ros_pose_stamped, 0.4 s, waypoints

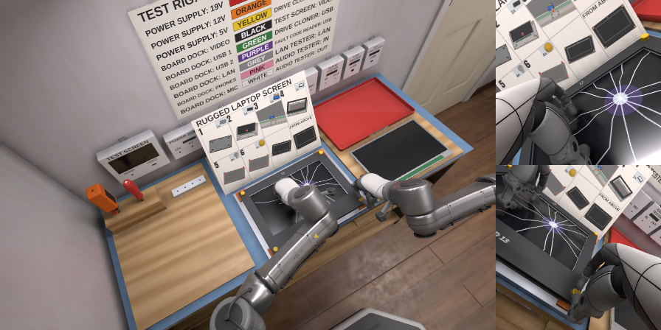R 554 -136 839, 0 -1 -100, 100 0 0, 1, tips 17 37 122, 19 61 123, 7 48 68, -12 47 60. L 678 65 831, 1 -1 -100, -100 -5 -1, 34, tips 14 -16 125, 16 -85 126, 6 -47 80, -11 -44 71. Base. Camera 335 300 1726, 51 -17 -85, -46 -88 -10
right_pose: {position: {x: 0.5544, y: -0.1362, z: 0.8390}, orientation: {x: 0.706, y: 0.708, z: -0.002, w: 0.002}}
right_gripper: {position: 0.0011}
right_thumb: {thumb_x: 0.0175, thumb_y: 0.0374, thumb_z: 0.1221}
right_index: {index_x: 0.0191, index_y: 0.0611, index_z: 0.1233}
right_middle: {middle_x: 0.0069, middle_y: 0.0482, middle_z: 0.0679}
right_ring: {ring_x: -0.0115, ring_y: 0.0470, ring_z: 0.0601}
left_pose: {position: {x: 0.6777, y: 0.0652, z: 0.8305}, orientation: {x: -0.724, y: 0.690, z: -0.007, w: 0.003}}
left_gripper: {position: 0.0338}
left_thumb: {thumb_x: 0.0137, thumb_y: -0.0160, thumb_z: 0.1249}
left_index: {index_x: 0.0162, index_y: -0.0850, index_z: 0.1260}
left_middle: {middle_x: 0.0064, middle_y: -0.0470, middle_z: 0.0801}
left_ring: {ring_x: -0.0107, ring_y: -0.0435, ring_z: 0.0711}
base: {forward: 0.0000, left: 0.0000, turn_left: 0.000}

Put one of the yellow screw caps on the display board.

right_pose: {position: {x: 0.5548, y: -0.1357, z: 0.8411}, orientation: {x: 0.706, y: 0.708, z: -0.002, w: 0.002}}
right_gripper: {position: 0.0000}
right_thumb: {thumb_x: 0.0205, thumb_y: 0.0693, thumb_z: 0.1041}
right_index: {index_x: 0.0262, index_y: 0.0309, index_z: 0.1009}
right_middle: {middle_x: 0.0069, middle_y: 0.0480, middle_z: 0.0679}
right_ring: {ring_x: -0.0116, ring_y: 0.0471, ring_z: 0.0602}
left_pose: {position: {x: 0.6768, y: 0.0658, z: 0.8230}, orientation: {x: -0.724, y: 0.689, z: -0.009, w: 0.007}}
left_gripper: {position: 0.0386}
left_thumb: {thumb_x: 0.0127, thumb_y: -0.0112, thumb_z: 0.1266}
left_index: {index_x: 0.0162, index_y: -0.0855, index_z: 0.1265}
left_middle: {middle_x: 0.0064, middle_y: -0.0470, middle_z: 0.0805}
left_ring: {ring_x: -0.0114, ring_y: -0.0435, ring_z: 0.0715}
